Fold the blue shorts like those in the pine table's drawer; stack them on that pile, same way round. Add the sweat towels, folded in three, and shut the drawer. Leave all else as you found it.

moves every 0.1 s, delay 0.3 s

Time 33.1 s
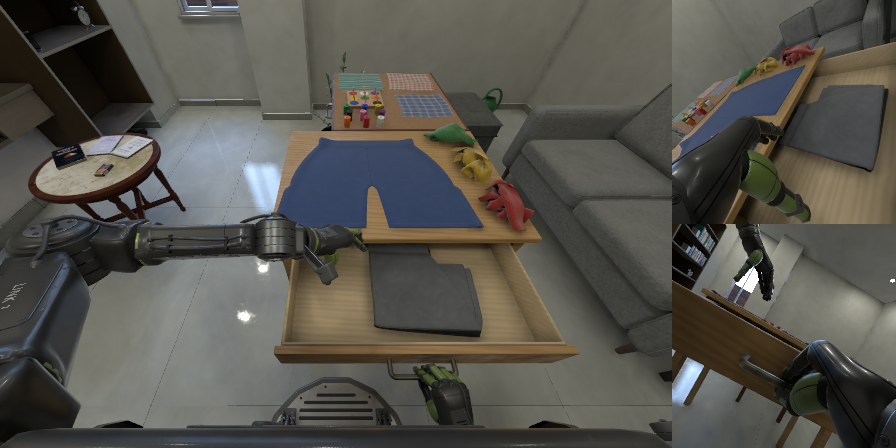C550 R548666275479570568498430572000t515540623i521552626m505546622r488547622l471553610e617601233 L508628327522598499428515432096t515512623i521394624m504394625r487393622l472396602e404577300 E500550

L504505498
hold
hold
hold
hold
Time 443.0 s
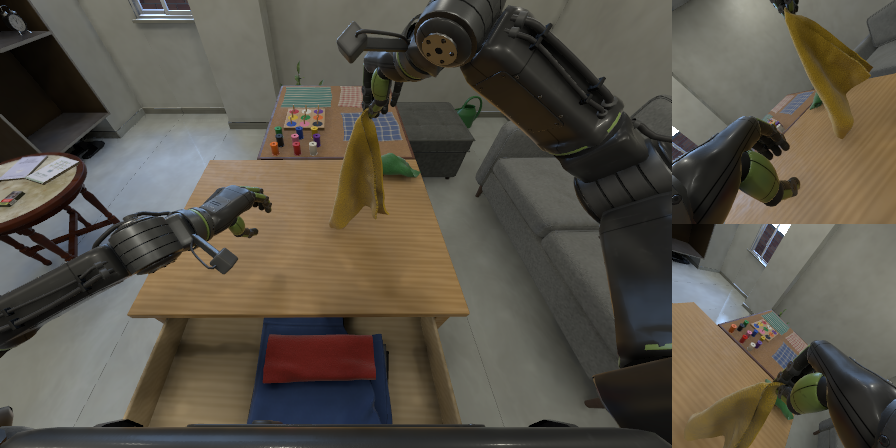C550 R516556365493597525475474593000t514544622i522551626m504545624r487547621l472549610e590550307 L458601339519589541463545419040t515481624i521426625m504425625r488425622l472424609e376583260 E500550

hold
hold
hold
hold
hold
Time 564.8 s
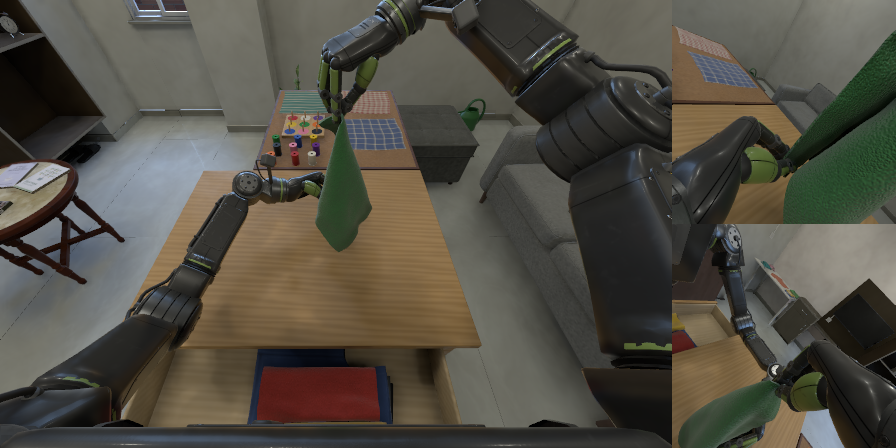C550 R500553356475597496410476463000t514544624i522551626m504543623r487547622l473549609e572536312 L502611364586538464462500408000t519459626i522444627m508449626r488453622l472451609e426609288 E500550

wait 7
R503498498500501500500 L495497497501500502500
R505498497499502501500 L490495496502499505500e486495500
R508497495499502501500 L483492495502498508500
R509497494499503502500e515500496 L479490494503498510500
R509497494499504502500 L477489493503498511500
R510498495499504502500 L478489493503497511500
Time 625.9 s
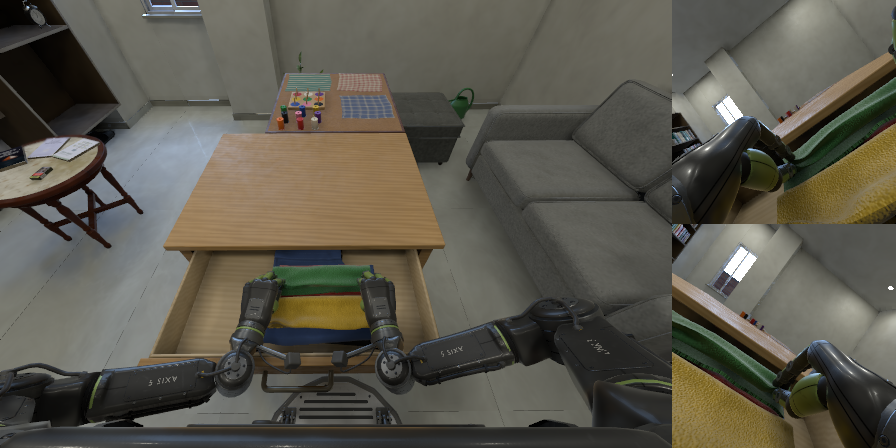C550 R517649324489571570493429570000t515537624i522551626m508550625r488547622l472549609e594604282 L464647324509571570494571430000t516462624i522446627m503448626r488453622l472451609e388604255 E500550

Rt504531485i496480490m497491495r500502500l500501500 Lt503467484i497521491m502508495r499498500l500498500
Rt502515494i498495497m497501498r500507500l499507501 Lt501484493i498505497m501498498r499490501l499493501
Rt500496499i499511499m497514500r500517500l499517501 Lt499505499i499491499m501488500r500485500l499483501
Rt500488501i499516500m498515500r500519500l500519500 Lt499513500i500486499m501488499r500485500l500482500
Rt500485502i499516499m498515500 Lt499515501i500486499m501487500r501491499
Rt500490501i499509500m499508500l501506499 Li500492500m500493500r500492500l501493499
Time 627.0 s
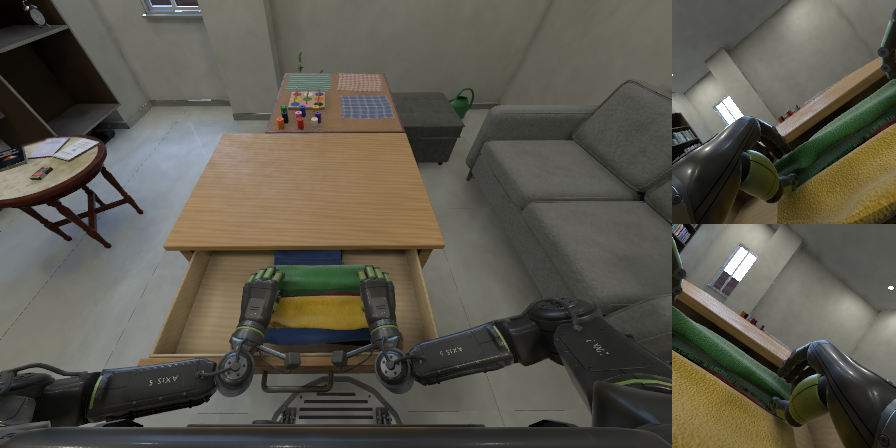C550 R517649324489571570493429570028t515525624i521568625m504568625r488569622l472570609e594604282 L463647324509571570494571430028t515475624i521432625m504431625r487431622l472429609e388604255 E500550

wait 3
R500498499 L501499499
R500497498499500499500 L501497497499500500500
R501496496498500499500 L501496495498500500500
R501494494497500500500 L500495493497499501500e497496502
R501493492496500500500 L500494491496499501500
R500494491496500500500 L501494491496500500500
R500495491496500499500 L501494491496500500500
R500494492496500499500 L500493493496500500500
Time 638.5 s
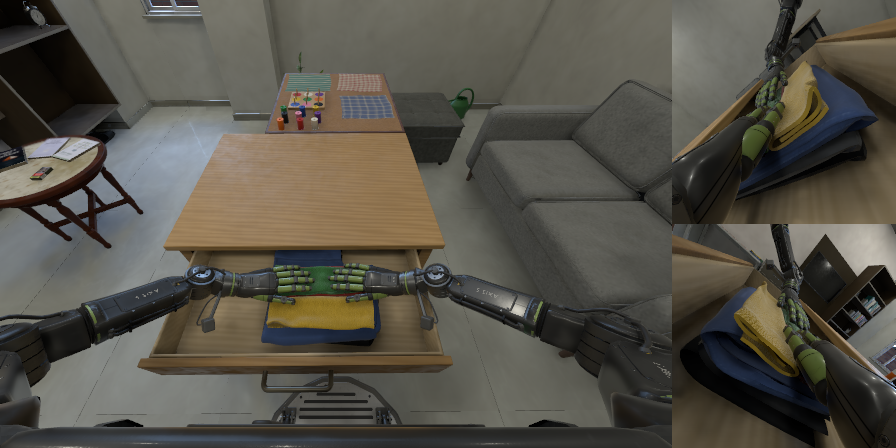C550 R518671323460591507410459515030t556604574i527644596m504654601r482645597l459623584e606601273 L463668324539592508410540484030t556396574i527356596m504347602r482354597l460377584e385594268 E500550

Lr500506505l501500500
Rr500497504 Lr500506506l501501501
Lm500501502
Rr500496504 Li500502503
R501502499m501497503 L499501498r500505506l500501501
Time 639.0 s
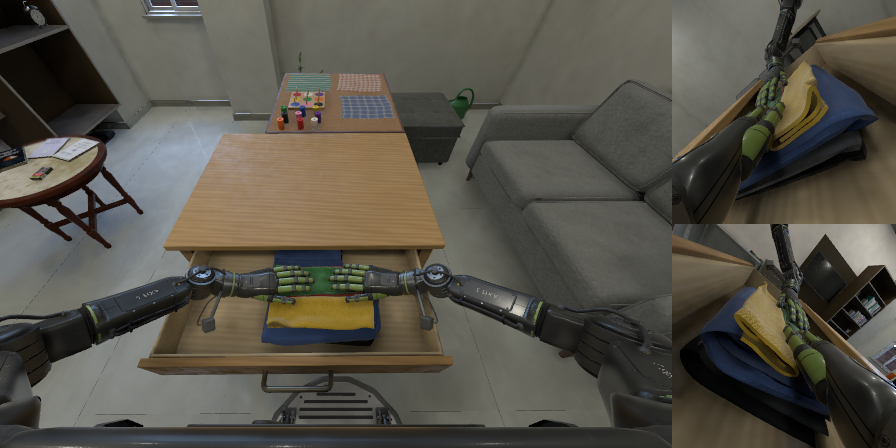C550 R518671323460591507410459515030t556604574i527643597m504653601r482646597l460623585e606601273 L463669324540591508410540484029t556396574i527357596m504347602r482355597l460376584e385594268 E500550

R501499499l500499501 L499499498
R502496499m501498503 L499496498
R502493499499500497500 L499493499
R502490499l500500499 L498491499499500502500i501501501m500501501
R501488499i500499501 L499489499i501500500
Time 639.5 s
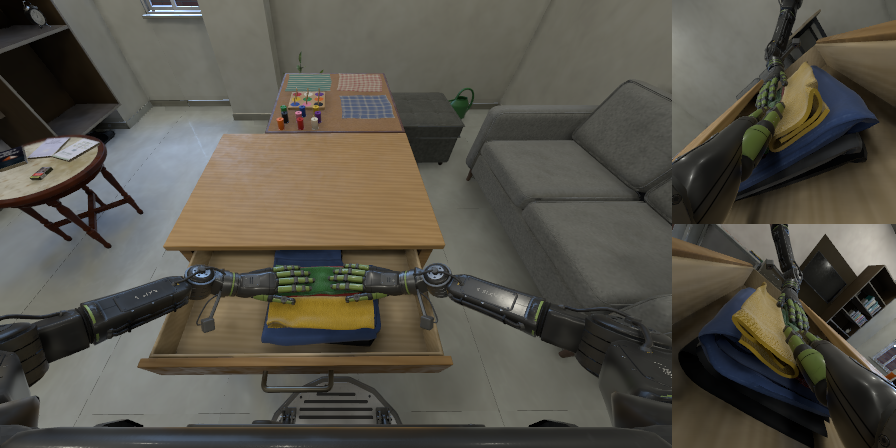C550 R518669323460592507410460515029t556604574i527643598m504653603r482644598l460622586e606600273 L463667323539592508410540483029t556396574i526358598m504347603r482356599l460378586e384593268 E500550

R501488499l500501499 L499488499m500500499r500502503l500499499
R501487499i500501499m500500499r499500500 L500487499i500499498m500499499r500501501
R500487499i500502498m500501498r500502499 L500487498499500501500m500499498
R499486500500499499500m499502498r500502498 L500487498m500499499r500498498
R500488499r501501498 L499488499r500497496
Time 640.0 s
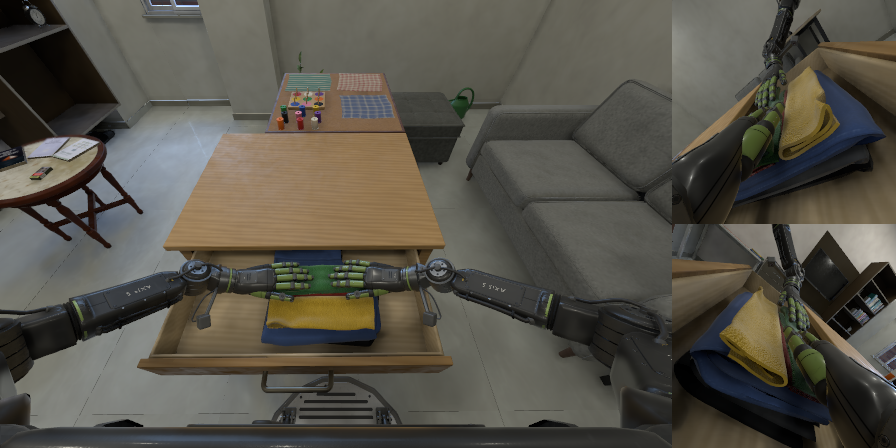C550 R519664323462592506409462516028t556604574i527642599m505651604r482642600l460623585e609595275 L462662323538592507409538483029t556396574i527358598m504347603r482359602l460377585e382589268 E500550

R500489499 L500489499r500497497
R501491499r500499500 L501490500r500498498
R500493499r499503496e502499499 L500493500r500499499
R500496499e501501499 L500496499
Re500501499
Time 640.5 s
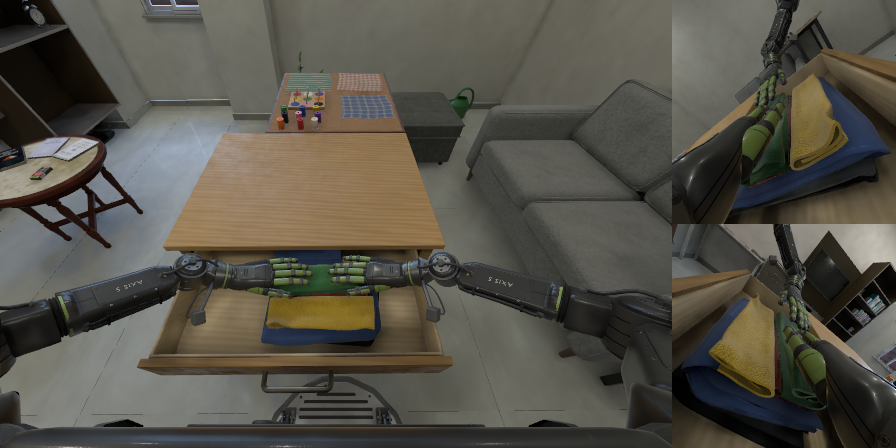C550 R518658323463593506408463515029t556604574i527643597m504653602r483641602l460623585e611591276 L462656323537593507409538483029t556396574i527357597m504346602r482355598l460377585e380585268 E500550

hold
R500499500r500503496
hold
R502498500 L498499499
R506498500500500499500 L494498499500500501500
R511497501 L490497499
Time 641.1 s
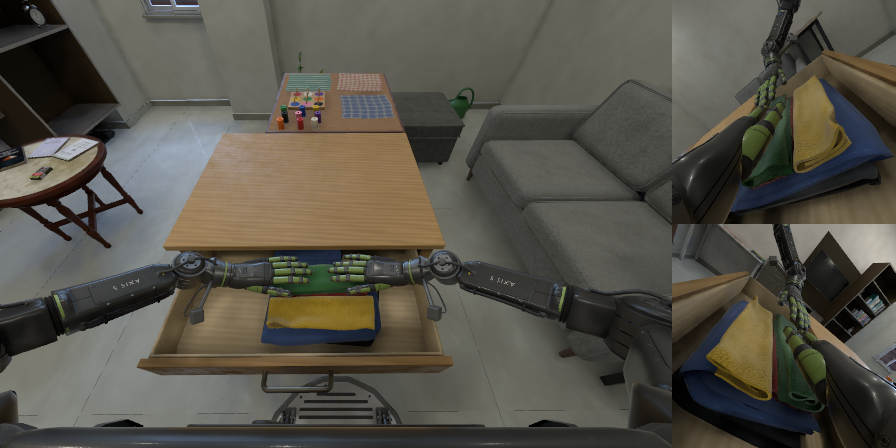C550 R518657323463593506408463515029t556604574i527643597m504653602r482642601l460623585e611591276 L462655323537593506409538483029t556396574i527357597m504346602r482355598l460377585e379584268 E500550

R515497501500500498500 L486497499500500502500
R517498501 L483498500499500502500
R517498501500500498500 L483498500499500502500
R517499501499500498500 L484498499500500502500
R516499501499500498500 L484499499500500503500
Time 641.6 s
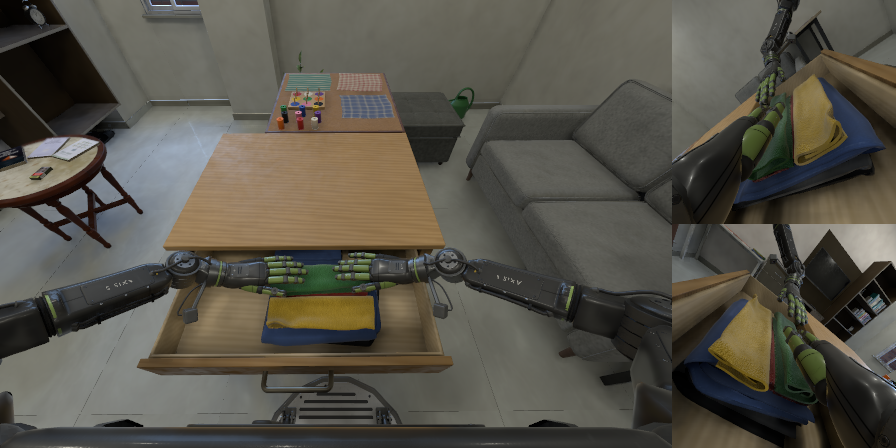C550 R523656324465594506408465515029t556604574i527643597m504653602r483642601l460623585e614588274 L457655323535593506408536483029t556396574i527357597m504346602r482355598l460377585e378582266 E500550

R516501500500500498500 L484501499500500503500
R516504500500500497500 L483504499500500503500
R515509500500500497500 L485508499499500502500
R511511500500500498500 L489511499499500502500
R506512499 L494512499
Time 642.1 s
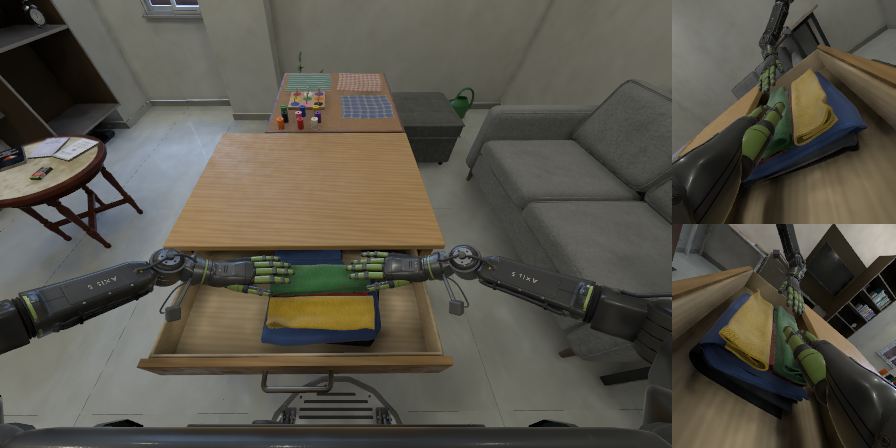C550 R532657324469595505406468516029t556604574i527643597m504653602r483642601l460623585e617586272 L448655323531595506407531483029t556396574i527357597m504346602r482355598l460377585e375579264 E500550

R503512499 L498512499
R501511499 L500511499
R500508499 L500508500
R500505500 L500504500
L500502499
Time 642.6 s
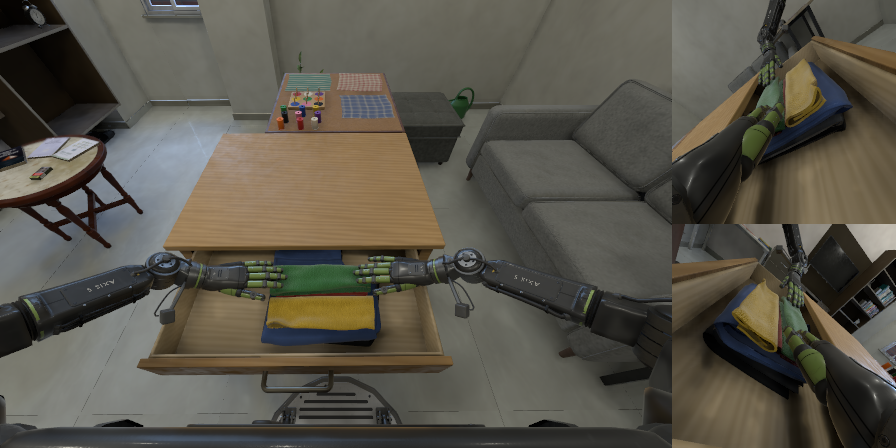C550 R537663324471596505406471516029t556604574i527643597m504653602r483642601l460623585e616589271 L443662323529596505406529482029t556396574i527357597m504346602r482355598l460377585e377582264 E500550

Rr499503495
Rr500500499
Rr499504494 Lm500501501
R500501499r500501497 L500500499
R500503499r499505491 L500503499
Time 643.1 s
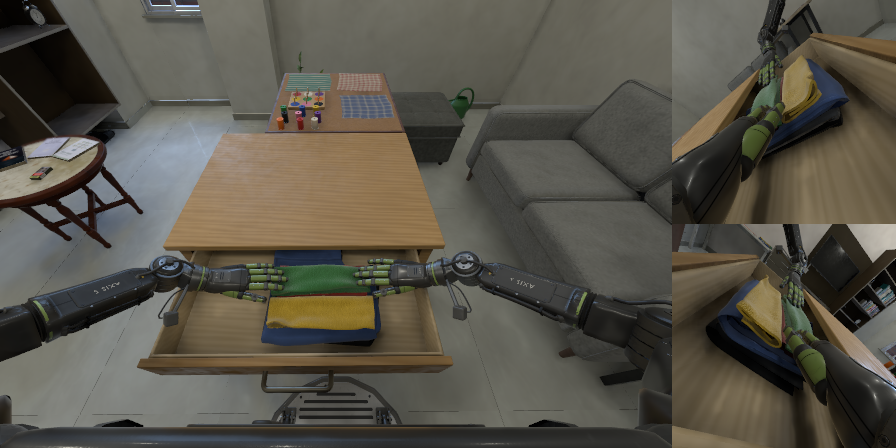C550 R537665325471595505406470516030t556604574i527644597m504653602r483641602l460623585e615590271 L443664323529596505406529482030t556396574i527357596m504346601r482355597l460377585e377583264 E500550

R500504499r499505491 L500504499
R501505500 L500504499
R501505500r500500501 L500504500r500501501
R500504500 L500505500i499500501m501502502
R500504499r500498504 L500505499
R500504499i499498502r500498503 L500505499r499502501
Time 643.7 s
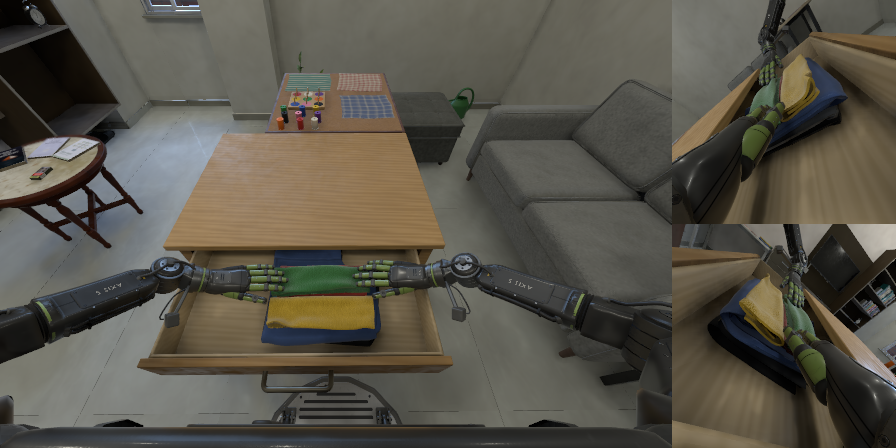C550 R537668324470595505406470515031t556604574i527644596m505654601r482647593l460623585e614591271 L443666323529595505406530482030t556396574i527357596m504346601r483354597l460377585e378584265 E500550

R500505499m500498502 L500505499m500503503r499502502
R501505500 L499505499i500502503m500503504
R501504500i499497503m500497502r501498502 L499505499
Rm499497503 Li500503504m501504505r499503503
Ri499497504m499496504 Lr499504504
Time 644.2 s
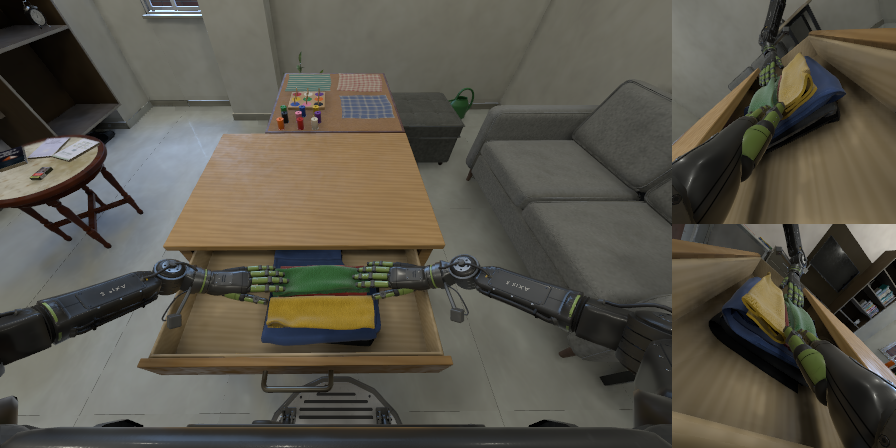C550 R536669325470595505406469515031t556604574i527645595m505655600r482646596l460623585e613593271 L444667323530595505406531482031t556396574i526355595m504345600r483354596l460377585e379586265 E500550

Rr501498502 Li500503503m501505506
Ri500497504 Li500503503r499503504
Ri500496504m499496504r501498503 Lr499503504
Rm499496505 Li500503502m501505506r498504505
Ri499497504 Li500502501
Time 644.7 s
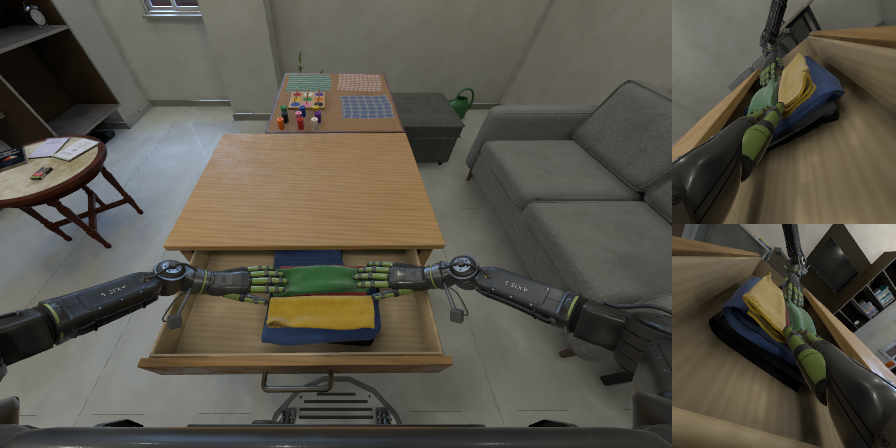C550 R536669325469595505406469515030t556604574i527644596m505654600r482645597l460623585e613593271 L444667323531595505407532483030t556396574i527357598m504346601r483354596l460377585e379586265 E500550

Ri499497504 Li500502500
Li500502500
Li500500496
Li500499497m501505505
Rm499496505 Li500501500
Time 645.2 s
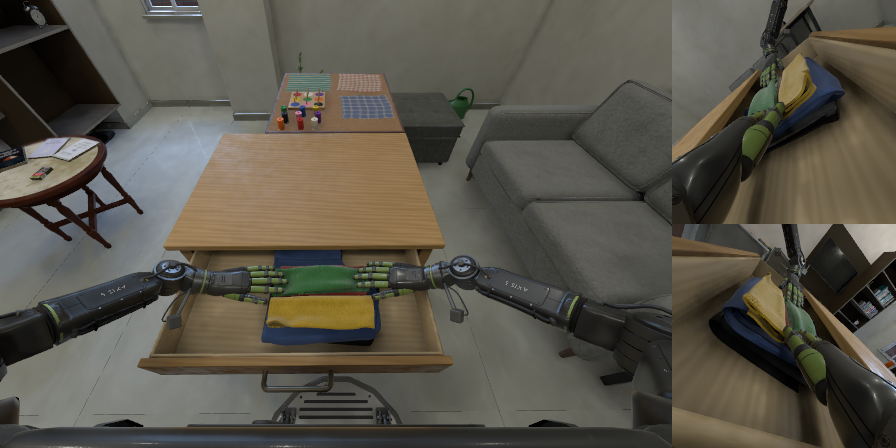C550 R536669325469595505406469515030t556604574i527644597m505654601r482645598l460623585e613593271 L444667323531595506407532483029t556396574i527358598m504346602r482355598l460377585e379586265 E500550

R501501499 L499501499i501501501
R501497499499501497500 L499496499i501502503r499503503
R501491499 L499491499499501503500r499503503
R501485499499500497500i500497503m499497503r501499501 L499485498500501504500m501505505
R501481499499500497500 L499482498i500502504
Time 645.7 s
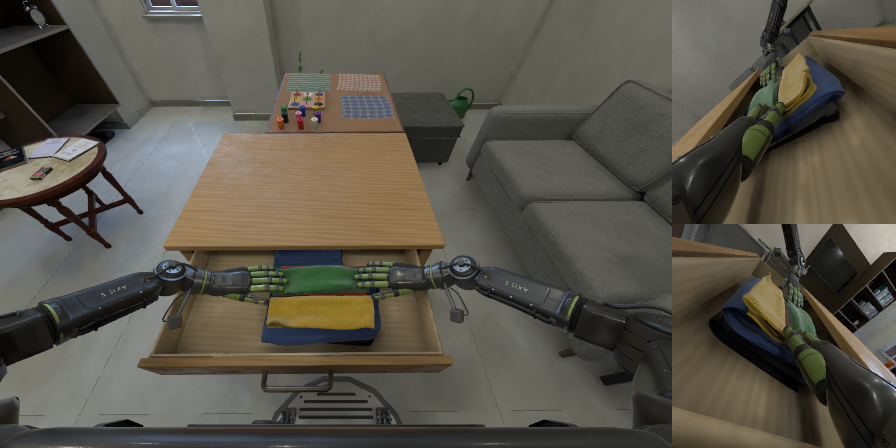C550 R536669325469595505406469515029t556604574i526643597m504653602r482645598l460623585e614592271 L444667323531595505407531482030t556396574i527357594m504346602r482356598l460377585e378585265 E500550

R501481499i500499500m499499501r500500499 L499481498i500501503m501502502r500500501
R501483498i500502498m500501499r499501499 L500483497499500501500i500500501m501500500r501498498
R502486498i501503497m501503497r499501498 L501486495i500498498m500497497
R502488498 L502488491m499496496
R503490498 L503490486r500501500
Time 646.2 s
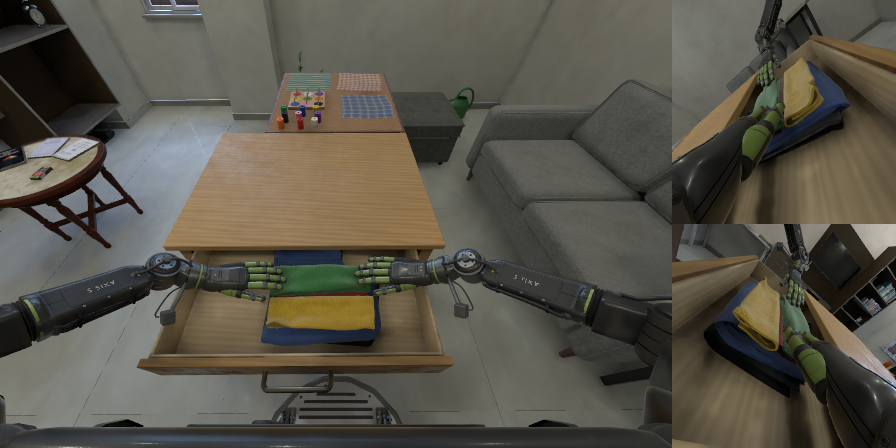C550 R537660324473596505405472516027t556604574i526641599m504651605r483644598l460623585e617585271 L443658322527596505405528483027t556396574i527359599m505351606r482356599l460377585e375579263 E500550

R505492498m500501499r500501500 L504491481r500497496
R505493498 L504493479
R504493498 L504495479r500495494
R504494498 L504497480
R505495498 L504499481
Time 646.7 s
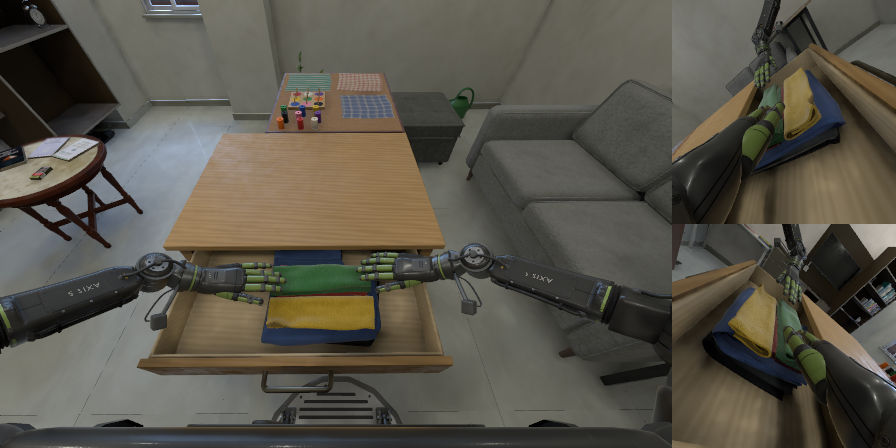C550 R539655324473596504405473516029t556604574i527643597m504654602r482645597l460623585e620582270 L445653314527596505405527483029t556396574i527357597m504347602r483359602l460377585e372574259 E500550

R504495498 L504500481
R504495497 L504501482
R504496497 L504502483
R503497498 L503502486
R502498499 L502502490
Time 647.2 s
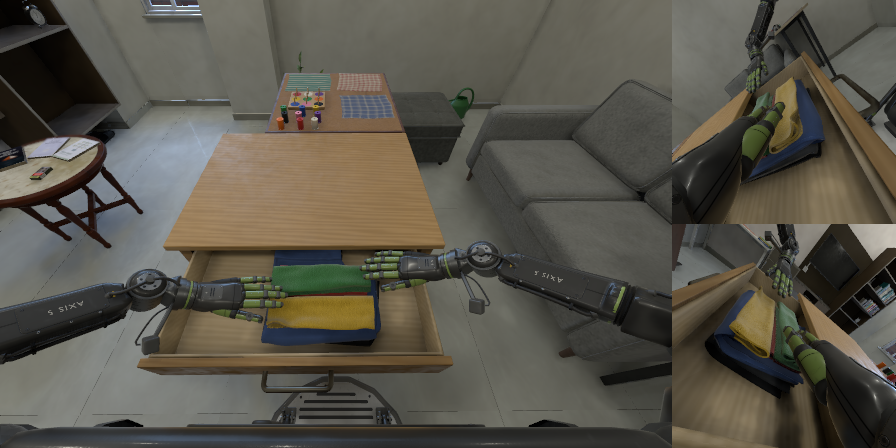C550 R541653323473596504405472516029t556604574i527643597m504654602r482645598l460623585e621580269 L446653305527596505405527483029t556396574i527357597m504347602r483358602l460377585e370572254 E500550

R501499499 L502502494
hold
L501499499
L500499499
hold
